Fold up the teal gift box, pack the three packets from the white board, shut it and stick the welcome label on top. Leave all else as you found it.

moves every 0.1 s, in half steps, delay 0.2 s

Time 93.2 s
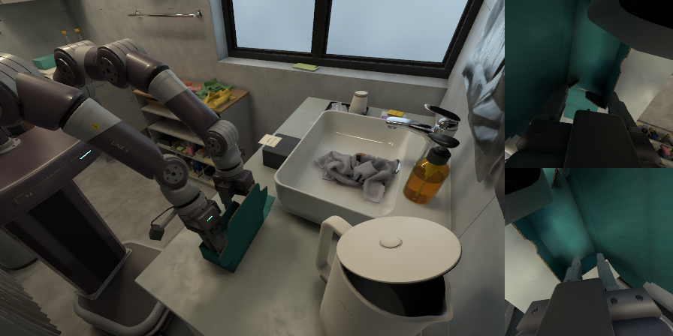C540 R470633327534591475570458442031e400532339 L480635359510599490410513542074e423540391

R494522499
R494526499
R494526499
hold
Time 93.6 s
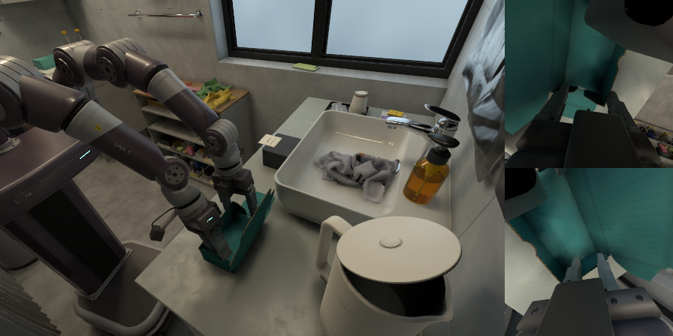C540 R470634327534590474570457443032e401533339 L479635360509599491410512542074e423539391

hold
R496514500508504501500 L503508497
R497500503512508499500 L503516497500500500495
R498480505514506498500 L503514499
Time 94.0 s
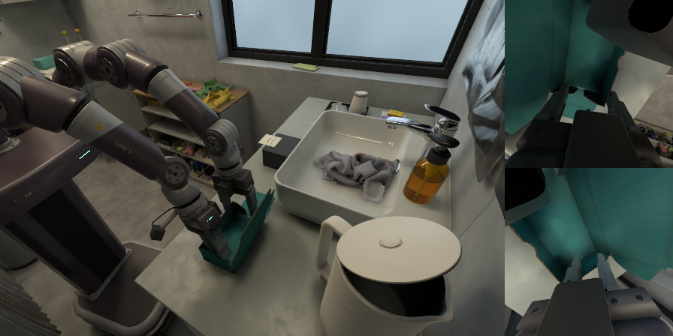C540 R470634327535590474569456442032e401533340 L479635360509599491410512542073e423540391

R498464505515502496500
R499468502
R498488499504500500500
hold
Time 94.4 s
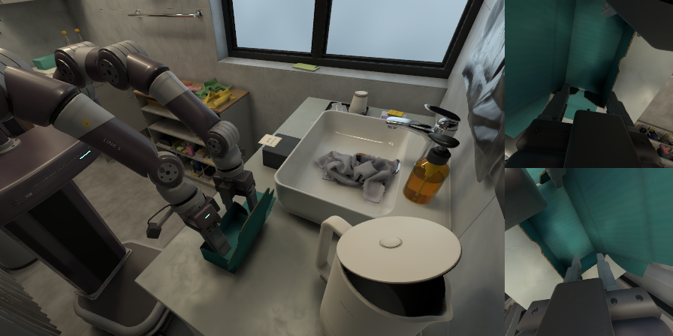C540 R470629328537591480566459437031e399529338 L480636359510599490410513542069e423541391

hold
hold
hold
R497504501
R497510501
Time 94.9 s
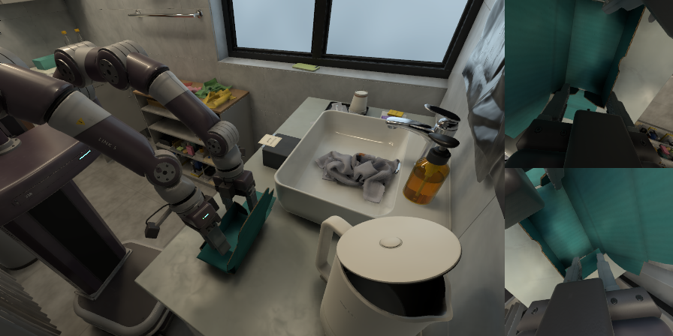C540 R470629328536591481566460437031e399528338 L480636359510599490410513542069e423540391

R499512502 L495506502
R500512500 L495500502501500503503
L497488503500502500500
R499510497 L500480504497506497507
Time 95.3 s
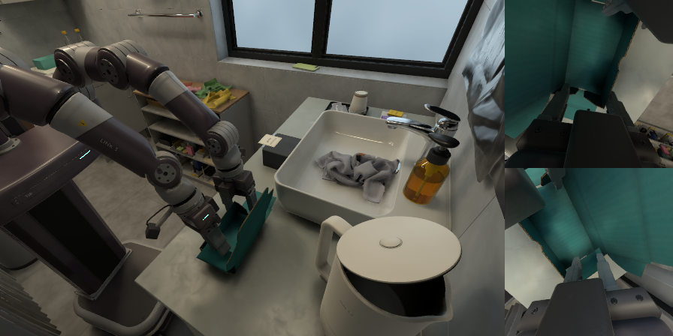C540 R470630328536591481566460437031e399529338 L480636360510599490410513542069e423540391

R499510497 L509482508496508494500
L515492515496508494508
L512498512
hold
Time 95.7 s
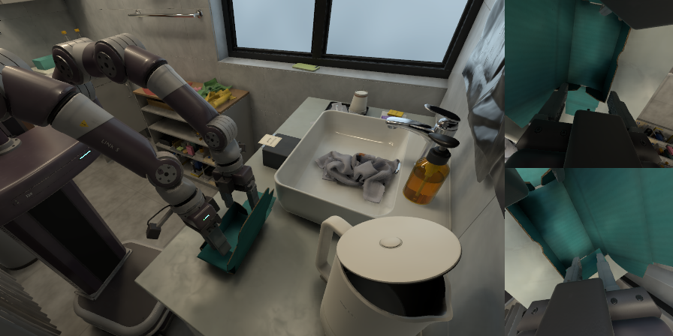C540 R470630329536591481566460436031e399529338 L481633361512599488412517545084e422537393

R497510497
L498498499
hold
hold
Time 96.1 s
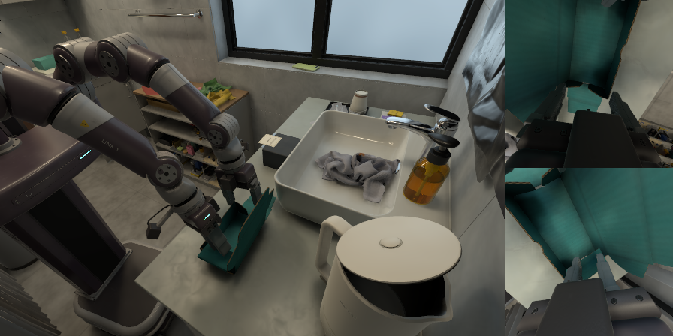C540 R470630329536591481566460436031e399529338 L482633362513598487413518546084e423537394

hold
hold
hold
L496498498
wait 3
L503502497
L506504496
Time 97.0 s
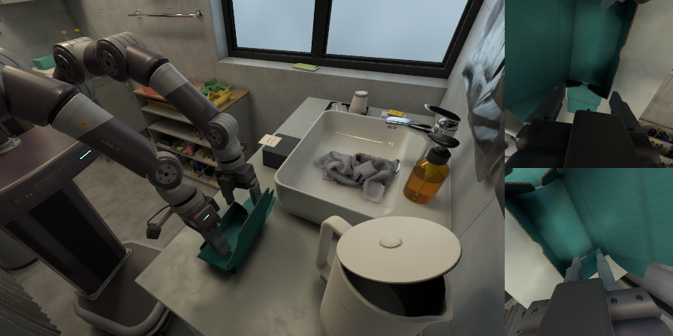C540 R470630329536591481566460436031e399529338 L482633362513598487413518546084e423537394

L506510496
L503512497
L501512498
L501508498500500500495
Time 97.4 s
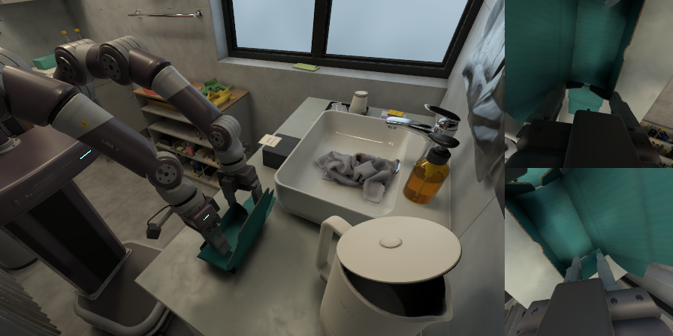C540 R470630329536591481566460436031e399529338 L483634362513598487413517546084e423539394

L500508500
L498508499
L498510499500500500496
hold
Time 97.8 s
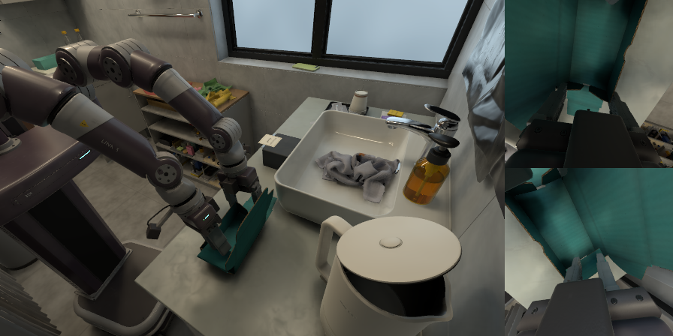C540 R470630329537591481566460436030e399529338 L484635361514598487413518546079e424540394

hold
hold
L498508499504500506500
L497508501505500509500
L500508500505500509500
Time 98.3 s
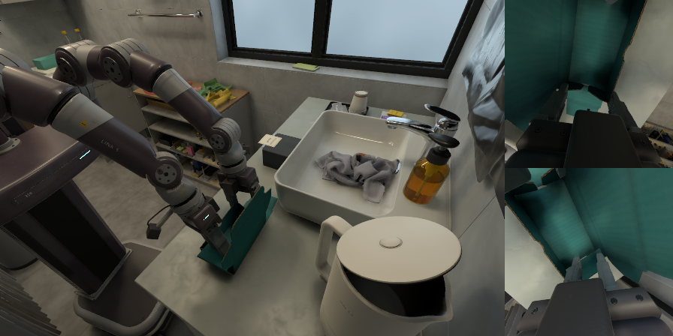C540 R470630329537591481566460436030e399529338 L484635361514598486413519547076e424540394

R496510494502504501500 L503510499504500506494
R495506487513524495500 L503510497
R492502479525546489500
R492500474543564482500 L498510499501498503500
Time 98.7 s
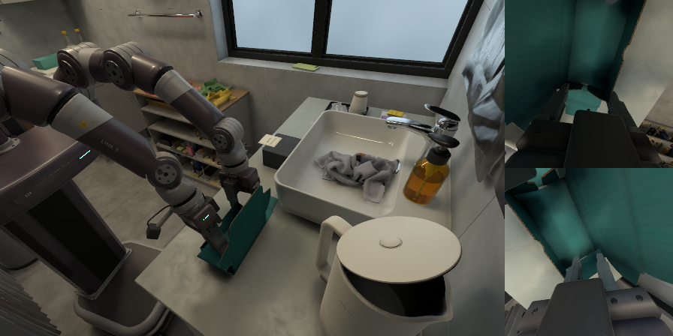C540 R470630328537591481565460436030e399529337 L484635361511599488413515547070e425542393

R493502475557570479500
R494504478554560482500
R498504479543546486500
R496504483537540490500
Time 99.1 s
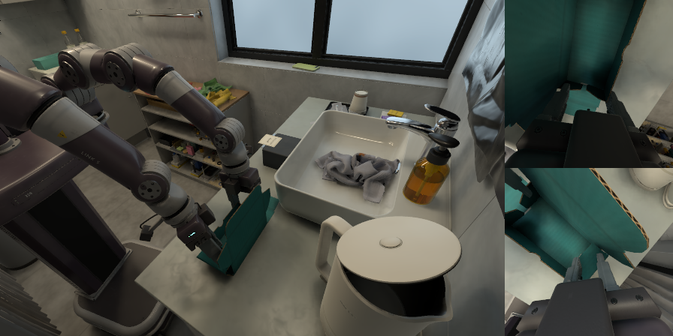C540 R469630325541591492530478407031e398527331 L484635361511599488413515547070e425542393

R498504479543544493503
R499508471555560494500
R504510471559564495500
R510504491538540497500
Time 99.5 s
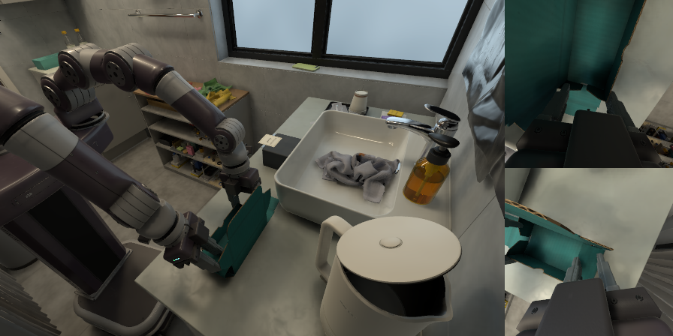C540 R468631320547588504497507400034e396527324 L484635361511599488413515547070e425542393

R515498515515514500500
R512496527499504502500
R509494524495504502496
R505498513
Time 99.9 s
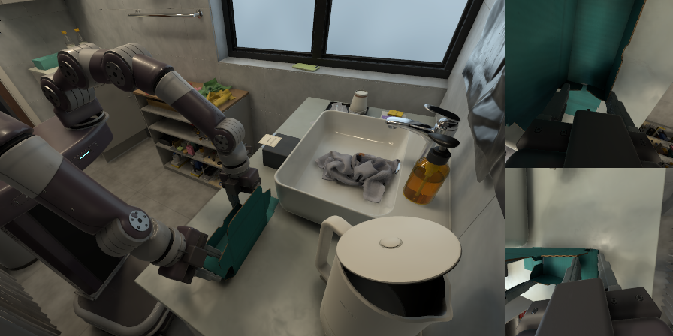C540 R470632318551585514469533411034e396530319 L484635361511599488413515546070e425542393

hold
R500498500
hold
hold
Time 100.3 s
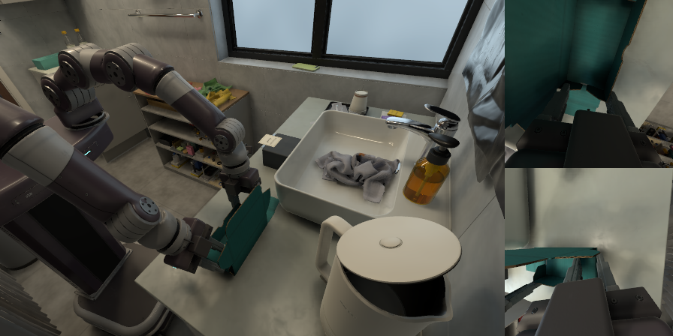C540 R471632321550586511467531411030e397530322 L484635361511599488413515547070e425542393

hold
hold
hold
R504504506493498501500 L495510502502500505500
R508504512487492501497 L495512502504500506500
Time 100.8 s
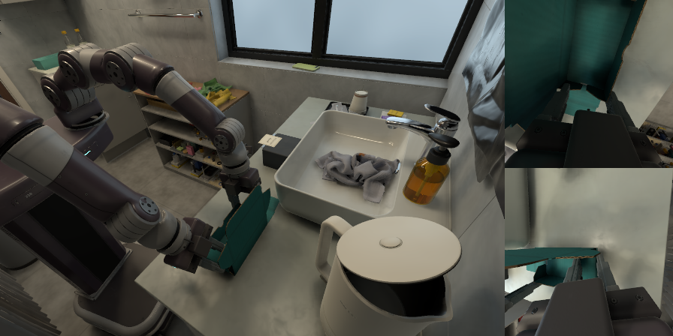C540 R472631321550586511467531411030e397529322 L484635361511599488413515547070e425542393

R506500516475478502500 L495512502504500506500
R501494512466464503500
R500498511462460507500
R500504511461460509500 L495514502
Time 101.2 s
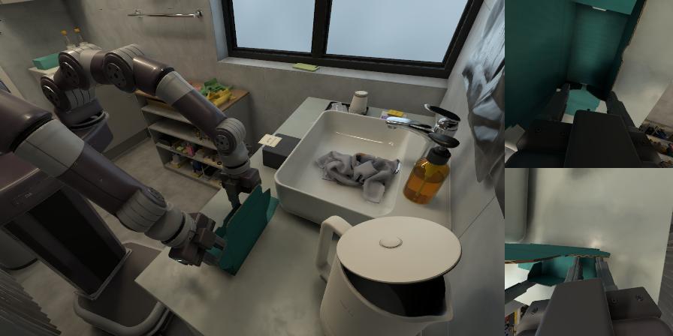C540 R473631323549587505476519405027e398530325 L484635361510599489413514547070e425543393

R498510510458460512500
R496512509452450516500
R493514506447442521503
R493514506450440524500
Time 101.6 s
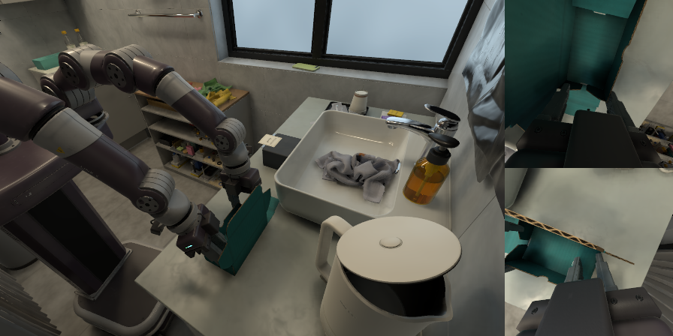C540 R473632325543590493506490401028e399530331 L484635361510599489413514547070e425543393

R492512503456446525500
R492512503464452523500
R492512503471458520500
R491510500482464516500
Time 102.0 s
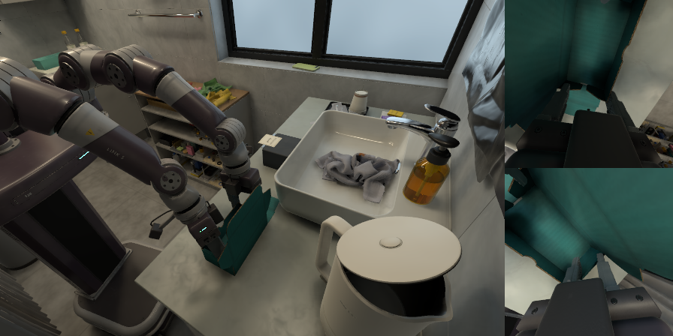C540 R471633326535591477547462420031e401533337 L485635361510599489413514547070e425543393

R492510499491474511500
R491510496497486507500
hold
hold
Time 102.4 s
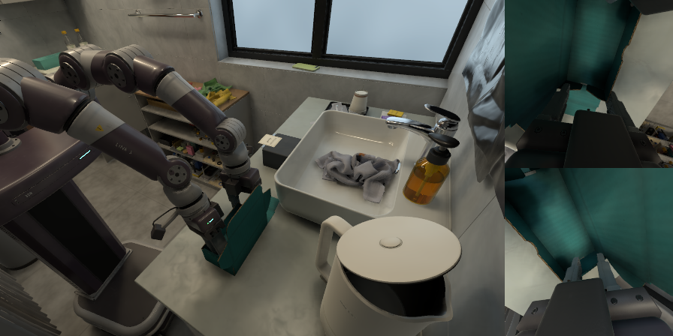C540 R471634326533590473566457438031e401534339 L485635361510599488413514547070e425543393

hold
hold
L494512504505500509500
L494512504508500512500
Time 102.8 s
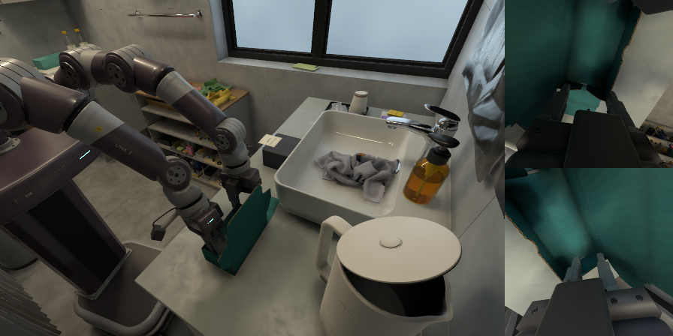C540 R471634326533590473566457438031e401534339 L485635361510599488413514547070e425543393

L495512502508500512500
L497512501509498510496
hold
hold
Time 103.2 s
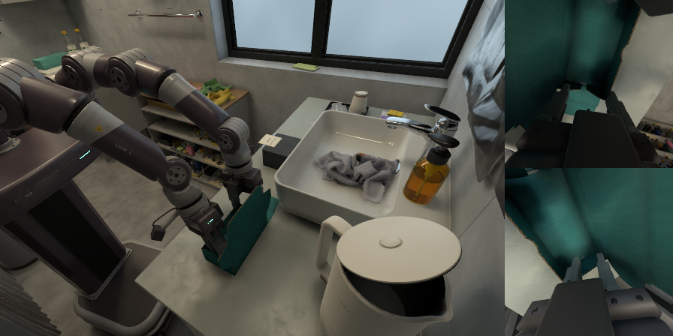C540 R471634326533590473566457438031e401534339 L485635361506599491412509547066e426546392

R492508494500500504500
hold
hold
R492502494
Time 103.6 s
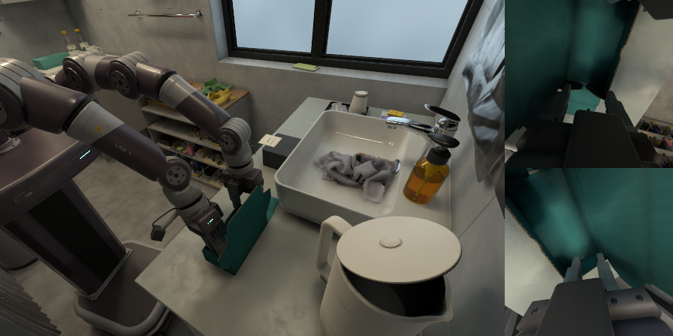C540 R471634326533590473566457438031e401534339 L485635361505600492412509547066e426547392

R490496493
R490494493
R489494491
hold
hold
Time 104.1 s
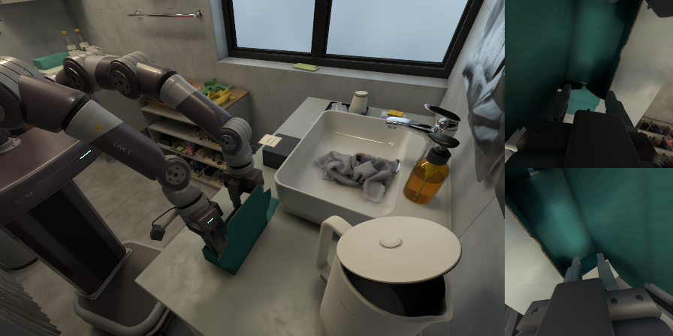C540 R471633326533591474567458439031e401533339 L485635361505600492412508547066e426547392

hold
R490508493
R490516493
R492520494
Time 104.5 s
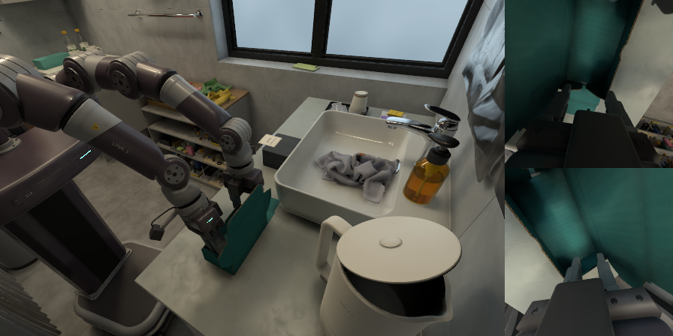C540 R471633326533591474567458438031e401532339 L485635361505600492412508547066e426547392

R493520495
R493526497
R493532497
hold
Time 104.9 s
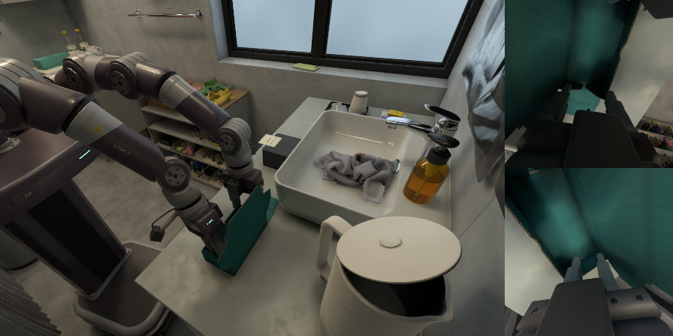C540 R471634326533590473566457438031e401534339 L485635360505600492413509548066e426547392

hold
R493524497 L496514505498500510500
R493516497 L497512503490500513500
R493514497 L497514503489498515500
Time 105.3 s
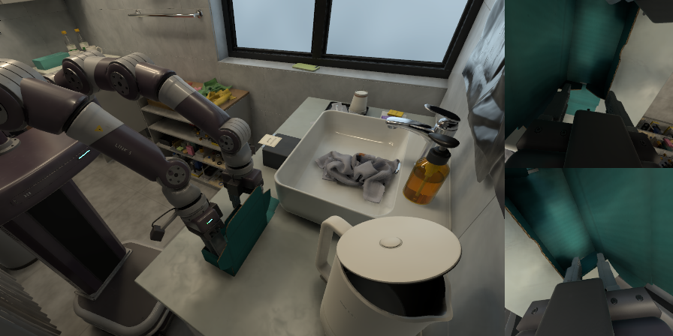C540 R471634326534590472566456439031e401534339 L485635360504599490413509548066e426548392

L493514506490498513500
hold
hold
hold
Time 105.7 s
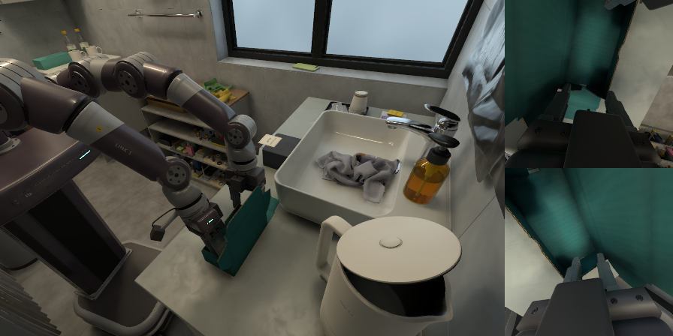C540 R471634326533590472566457439031e401534339 L485635360499598481412508547066e428548395

L491514505
R493512497
hold
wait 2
R493516497 L491514505507498503500
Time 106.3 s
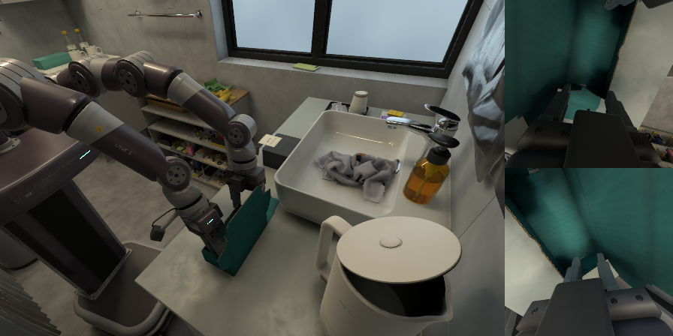C540 R471634326533590473566457439031e401534339 L485635360499598481412508547066e428547395

R493518497 L493516506511498500500
L493516506513498499500
L491516505513498499500
hold
hold
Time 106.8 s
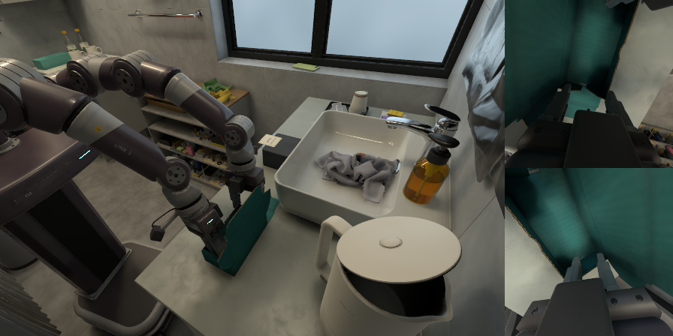C540 R471634326533590473566457439031e401534339 L485635360502599485412509547066e428547394

L491516505504500506500
hold
L491516505504500506504
L491514505
L494510504504500506500
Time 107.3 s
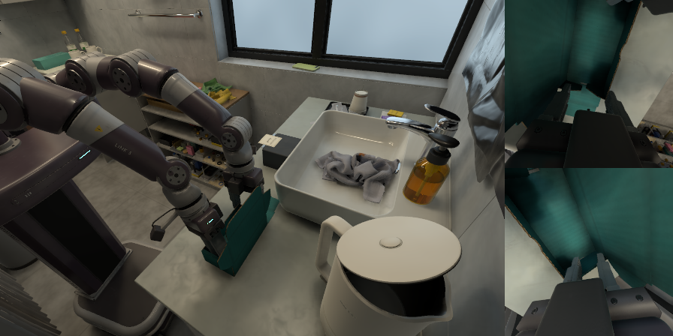C540 R471634326533590472566457439031e401534339 L485635360504599488412509547066e427546393

L494510504
hold
hold
hold
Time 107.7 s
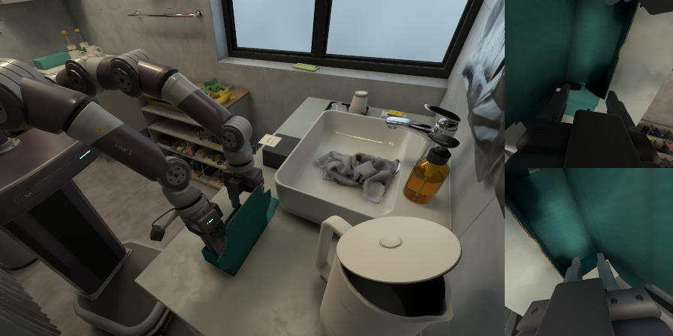C540 R471634326533590472566457439031e401534339 L484635361503599488412509547071e427546393

R493524497
R493528497
R493530497
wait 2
R495520498505502504500 L497512503504500506496
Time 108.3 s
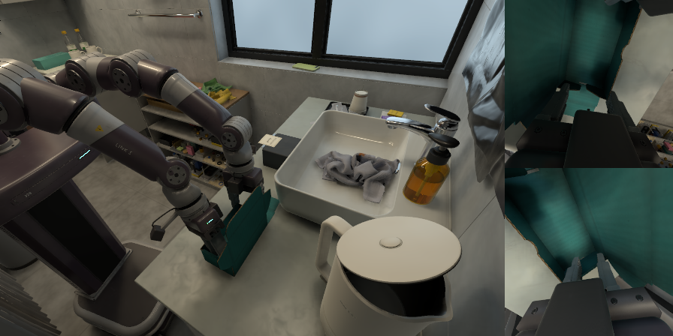C540 R471634326534590472566456439031e401534339 L484635361504599488412509547071e427546393

R496510500507508503500 L497514501
R497504501513516499500
R499498502518522493500
R501494503520528489500
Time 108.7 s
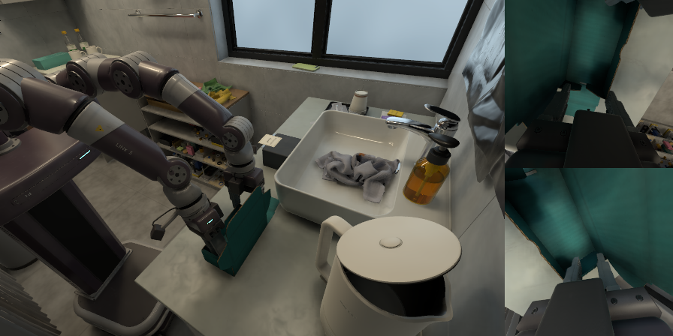C540 R471634326533590472563457436031e401534339 L485635361503599489412508547067e427547393

R501492503517530490500
R500494500511520494500
hold
hold
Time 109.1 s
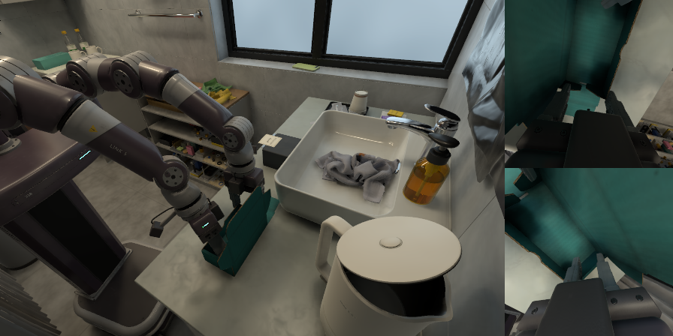C540 R471632327534591477547462420030e401533338 L485635361503599489412508547067e427547393

hold
R496488500512534497500
R491476500527568492497
R487478499534588491500
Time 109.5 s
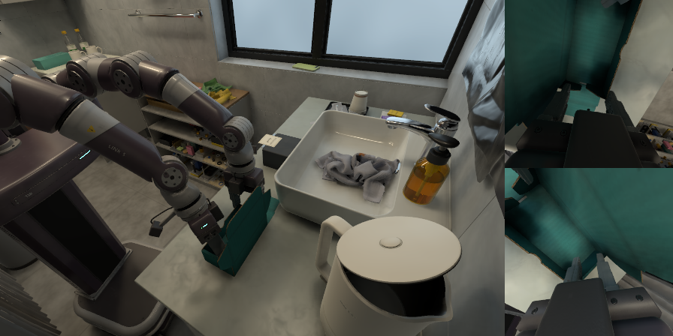C540 R471632326533592477538465414030e400532338 L485635361503599489412508547067e427546393

R484490497536594492500
R481498494537598490500
R482504490534592491497
R496524489524560495500
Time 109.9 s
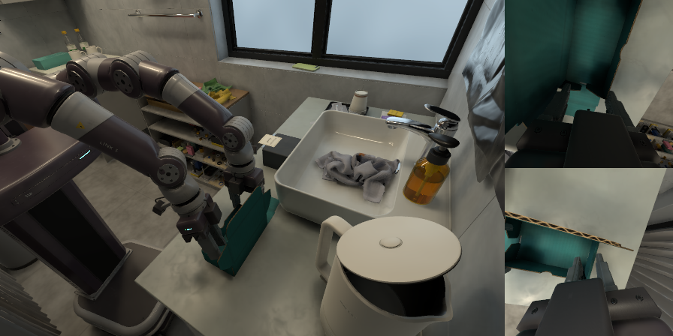C540 R468629326526595482473489404027e399530336 L485635361503599489412508547067e427547393

R508546491510522498500 L494512504501500503500
R512552492 L493502501498500495500
R510544493 L489486500492500488516
R503524497 L487464505488500482500
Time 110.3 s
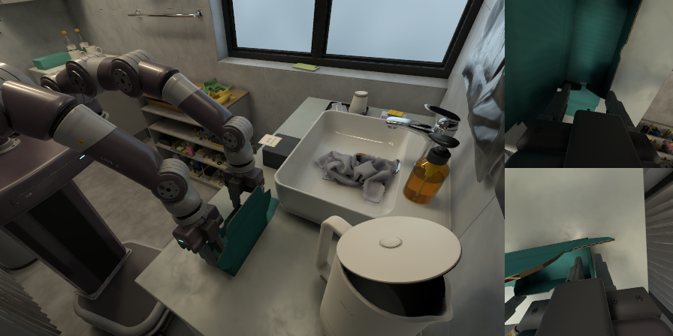C540 R468635324523596486449500414024e401533334 L485635361504599488412509547068e427546393

R498506499500500500482 L483448514487496479500
L465462530490474489500
R496498500 L450488544493450501486
R486500496500494500500 L449504545493426510500
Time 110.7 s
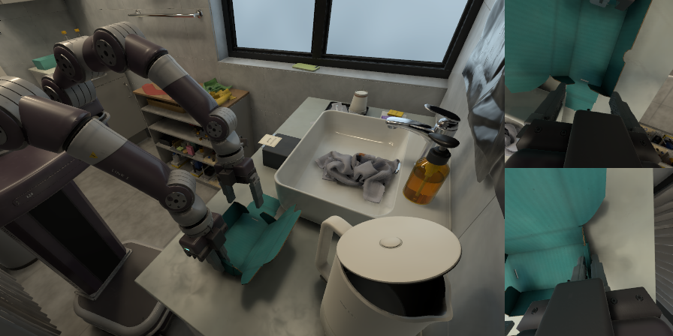C540 R469639323523596486449499414010e403538333 L481627363518596481411525539084e420528397

R476500494500488500500 L459508543494408513477
R471498492501486498500 L480512541492398514500
R468498493500486500500 L500516544492396514476
R468498493500486500500 L519520541492396514500
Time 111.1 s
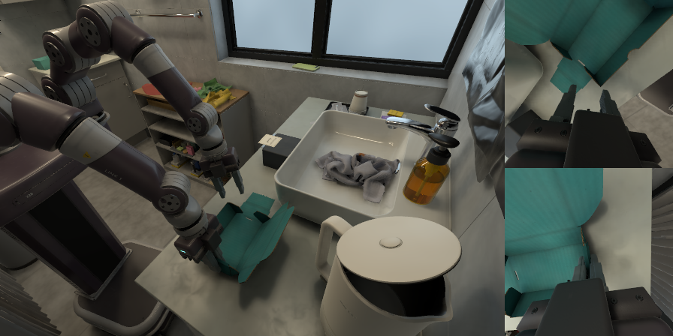C540 R466640322524596487453500411010e402537332 L473628372521597487403519489046e417522399

R471498492500486500500 L531522538492396514478
R471498492500488500500 L537522536492396514500
R470500493500488500500 L534520532491402511500
R480498496500492500500 L521512522495436507500
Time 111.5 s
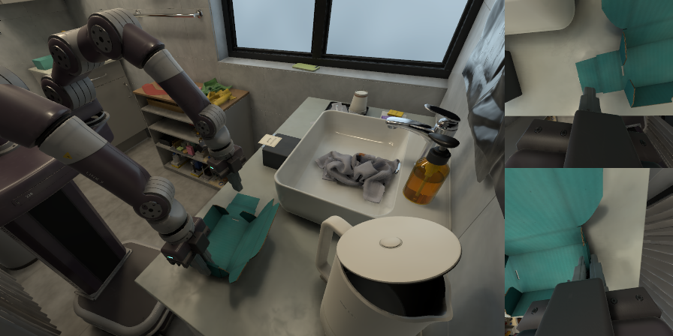C540 R461639321526596489463500407010e400532330 L478633380518598496435508424000e420526400

hold
hold
hold
hold
